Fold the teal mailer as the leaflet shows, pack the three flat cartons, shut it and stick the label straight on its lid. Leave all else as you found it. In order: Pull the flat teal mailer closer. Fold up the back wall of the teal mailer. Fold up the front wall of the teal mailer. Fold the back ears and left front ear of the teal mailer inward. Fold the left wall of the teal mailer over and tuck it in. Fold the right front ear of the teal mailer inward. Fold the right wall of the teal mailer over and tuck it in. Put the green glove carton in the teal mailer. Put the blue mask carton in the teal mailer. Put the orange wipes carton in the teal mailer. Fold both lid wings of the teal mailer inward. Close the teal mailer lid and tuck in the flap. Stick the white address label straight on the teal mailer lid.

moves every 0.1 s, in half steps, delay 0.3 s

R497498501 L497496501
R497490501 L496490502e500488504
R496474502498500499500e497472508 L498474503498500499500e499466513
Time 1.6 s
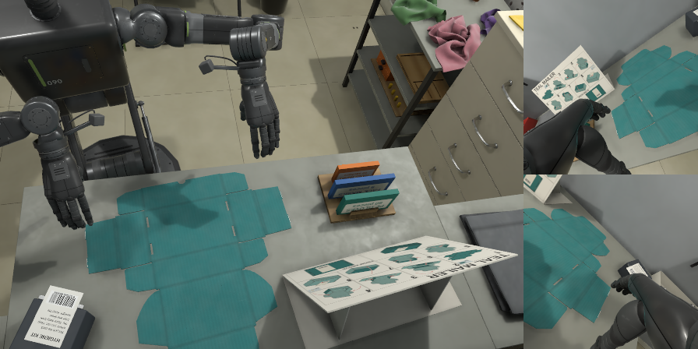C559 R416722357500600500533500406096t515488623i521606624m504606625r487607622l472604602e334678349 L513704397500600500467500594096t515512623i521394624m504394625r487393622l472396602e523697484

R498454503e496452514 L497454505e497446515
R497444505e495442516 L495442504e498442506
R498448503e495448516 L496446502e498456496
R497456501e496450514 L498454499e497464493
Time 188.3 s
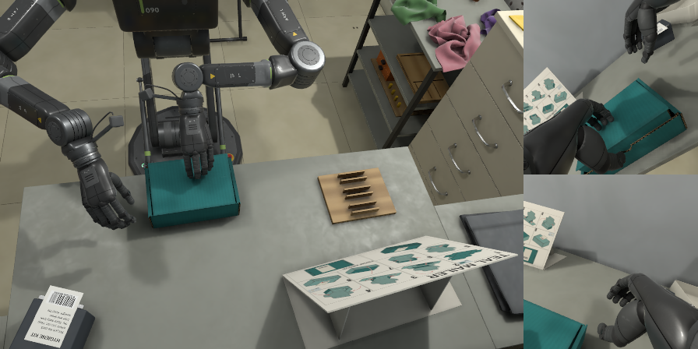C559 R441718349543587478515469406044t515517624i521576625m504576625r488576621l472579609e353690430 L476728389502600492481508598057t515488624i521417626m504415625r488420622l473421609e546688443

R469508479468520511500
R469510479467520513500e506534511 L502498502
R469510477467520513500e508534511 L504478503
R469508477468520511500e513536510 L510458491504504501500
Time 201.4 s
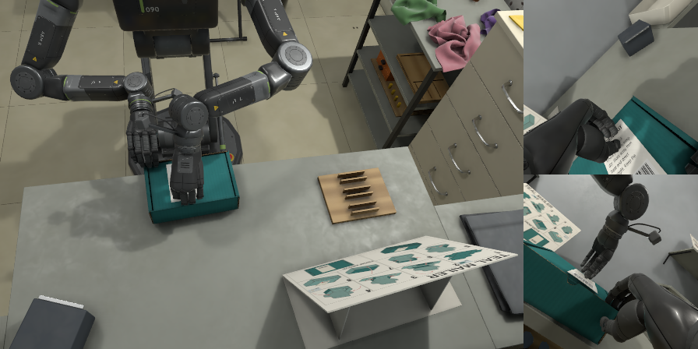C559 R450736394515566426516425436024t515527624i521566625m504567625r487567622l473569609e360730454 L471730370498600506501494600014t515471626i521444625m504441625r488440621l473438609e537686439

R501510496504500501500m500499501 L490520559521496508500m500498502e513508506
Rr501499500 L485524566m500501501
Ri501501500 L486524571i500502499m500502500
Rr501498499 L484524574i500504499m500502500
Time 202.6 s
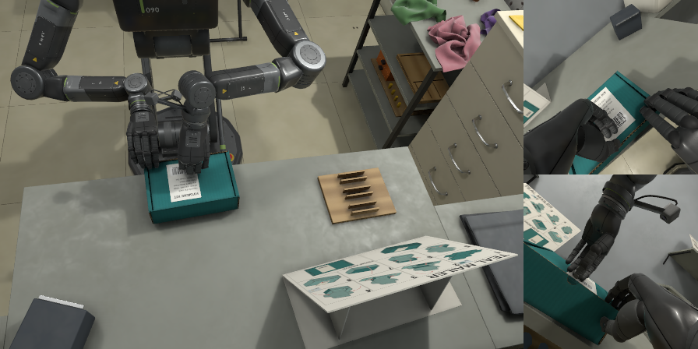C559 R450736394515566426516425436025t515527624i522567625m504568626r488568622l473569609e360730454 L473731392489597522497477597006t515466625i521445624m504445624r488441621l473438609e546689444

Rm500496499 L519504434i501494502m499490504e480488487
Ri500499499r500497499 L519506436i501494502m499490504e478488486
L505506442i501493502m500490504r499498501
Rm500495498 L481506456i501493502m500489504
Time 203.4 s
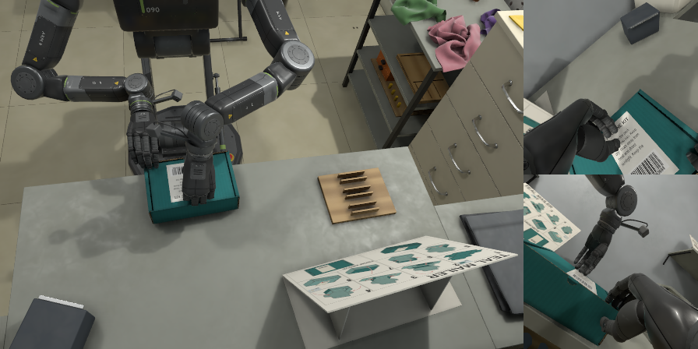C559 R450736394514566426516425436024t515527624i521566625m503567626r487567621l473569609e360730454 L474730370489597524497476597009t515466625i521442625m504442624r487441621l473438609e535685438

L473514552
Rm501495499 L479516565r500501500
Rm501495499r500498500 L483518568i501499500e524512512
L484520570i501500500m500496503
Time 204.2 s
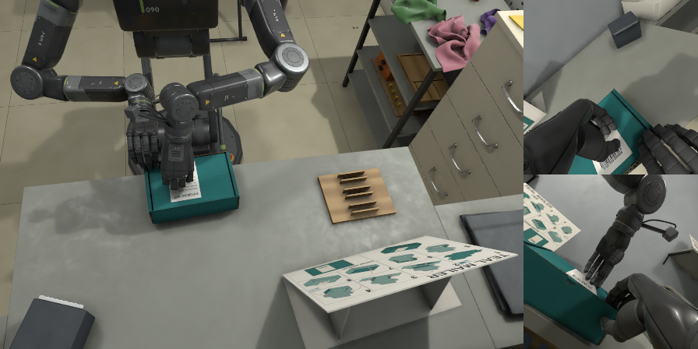C559 R450736394514566426516425436024t515527624i521566625m504567625r487567621l473569609e360730454 L462730385489597522497478597013t515466625i522437626m504438626r488440622l473438609e535687438

hold
Ri499500500r500498500
L501514506
R502508500t500497501i499504500m500499499r500501500l500503500 L501510506t500502500i500498500m500492503r500497500l500497500
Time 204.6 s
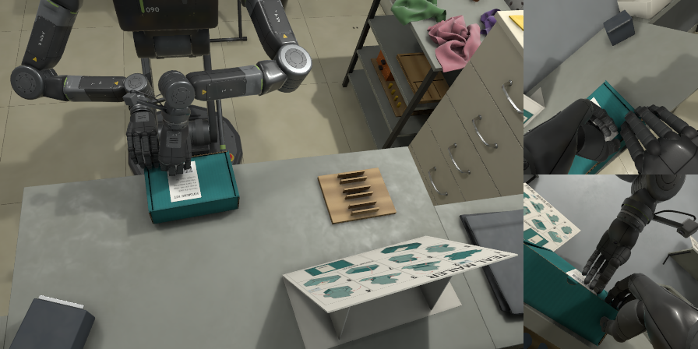C559 R450736394514566426516425436024t515527624i522566625m504567625r487567621l473569609e360730454 L461730392489597522497477597011t515466625i521441625m504441625r488440622l473438609e536688439

R500496502t500491500i500511500m500505499r500505500l500509500 L505490507t500508499i500492500m500485502r500492500l500492500
R495480503t500486500i500518500m500508499r501513500l500513500 L515466509502500500500t500513500i500487500m500483502r500488500l500491500
R480462497504498499500t500488500i500512500m500514500r501514500l500509500 L549452512494498497500t500515500i500486500m500479500l500488500
R463456490504496499500i500505500r500510500l500506500e458462487 L580452519488498496500t500510500i500490500m500490498r500490500l500489500e572472528
R446462481506496501500l500503500e439448490 L599462524487500494500m500499498
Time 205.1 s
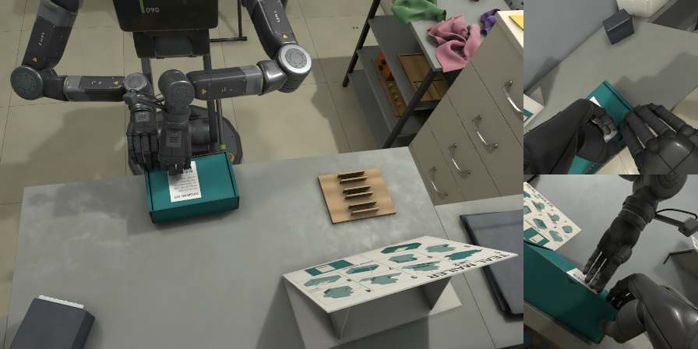C559 R450735394514567427516426435035t515522624i521574625m504569624r487570622l473575609e360730454 L461729392489597524497476597022t515471624i521435625m504432627r488435622l473433610e536688439

R437468473508494501500e430438497 L603464527489500494500m500504499
R432470469508494501500e424432506 L603464525489500494500m500504500
R430472468508494501500 L603466525487498494500
R432472469508494501500 L602466523487498494500
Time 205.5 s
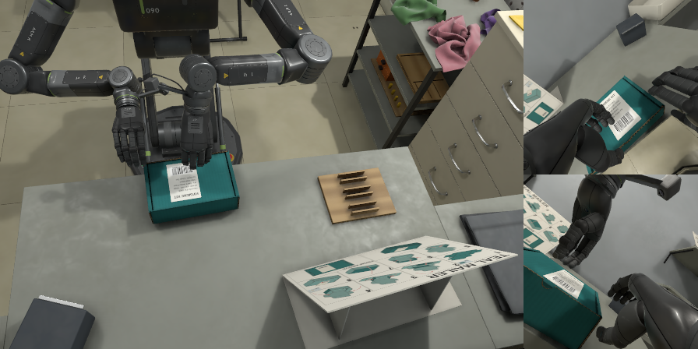C559 R442728391516569430517428433055t515512624i521582625m504582625r488583622l473584609e353723452 L477720395492598516496484599046t515483624i521423625m504420625r488423622l473421610e549683444

R430472468510492500500 L603466525487498492500
R430470468510492500500 L603466525487500492500
R436474471508494501500 L595470524489500494500
R459482481 L563480514492500497500
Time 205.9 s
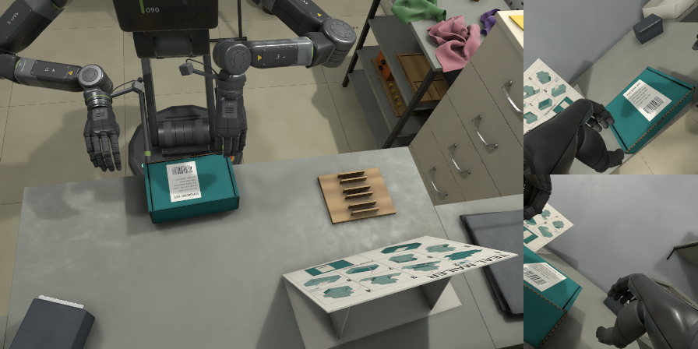C559 R426722384519574436522433429055t515512624i521582625m504582625r488583622l473584609e335706455 L500713400497600506494494600045t515483624i521423625m504423625r488423622l473420610e568679460

L525492506
hold
R500500500500500500500
hold
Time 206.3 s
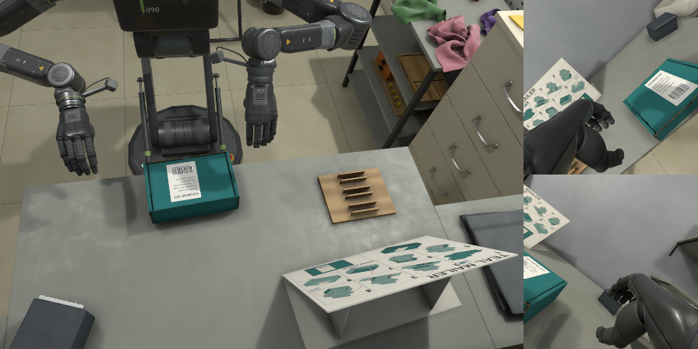C559 R418719380521576439524435427055t515512624i521582625m504582625r488583622l473584609e329697459 L514709403500600500494500600045t515483624i521423625m504423625r488423622l473420610e576677471

R500498502
L502498502
hold
hold
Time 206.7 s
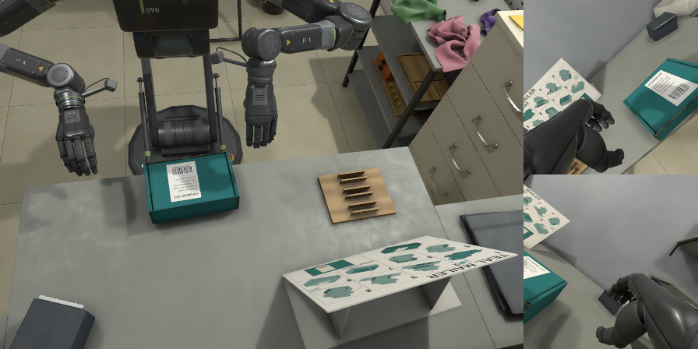C559 R417719380521576439524436427055t515512624i521582625m504582625r488583622l473584609e329697459 L513709402500600500494500600045t515483624i521423625m504423625r488423622l473420610e576677471

L500498502
hold
hold
hold
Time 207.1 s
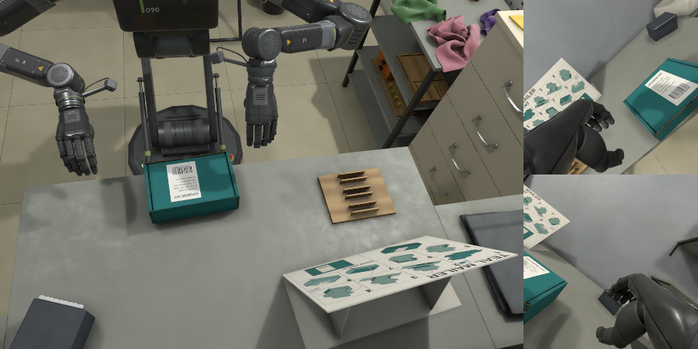C559 R417719380521576439524436427055t515512624i521582625m504582625r488583622l473584609e329697459 L514709402500600500494500600045t515483624i521423625m504423625r488423622l473420610e577677471

hold
hold
hold
hold
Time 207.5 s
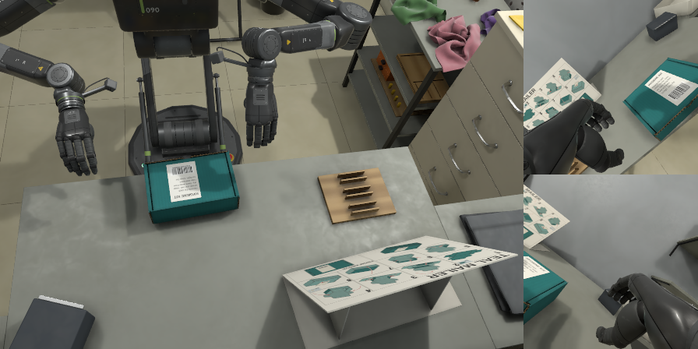C559 R417719380521576439524436427055t515512624i521582625m504582625r488583622l473584609e329697459 L514709402500600500494500600045t515483624i521423625m504423625r488423622l473420610e577677471

done
